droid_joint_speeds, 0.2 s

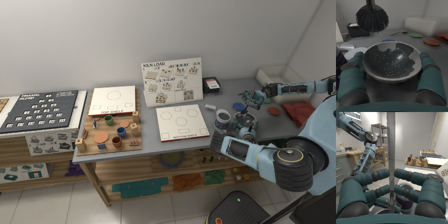R joints 27 73 -58 101 -6 59 150, 409 -172 217, 12 99 1, 99 -12 0, 4, tips 19 -10 108, 19 10 108, -19 10 108, -19 -10 108. L joints 59 -1 -130 85 -44 -57 -145, 374 -194 51, 60 -77 -21, -79 -62 0, 112, tips 19 66 132, 19 -66 131, -19 -66 131, -19 66 131. Torso joints 804. Base. Camera 102 667 918, 53 -45 -72, -63 -78 2

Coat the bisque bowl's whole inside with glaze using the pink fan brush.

[-0.29, 0.01, -0.06, -0.24, 0.14, 0.20, -0.44, 1.00, 0.000, 0.000, 0.000, 0.000, 0.000, 0.000, 0.000, 0.000, 0.000, 0.000, 0.000, 0.000, 0.00, 0.00, 0.00, 0.00, 0.00, 0.00, 0.00, 0.00, 0.000, 0.000, 0.000, 0.000, 0.000, 0.000, 0.000, 0.000, 0.000, 0.000, 0.000, 0.000, 0.001, 0.000, 0.000, 0.00]
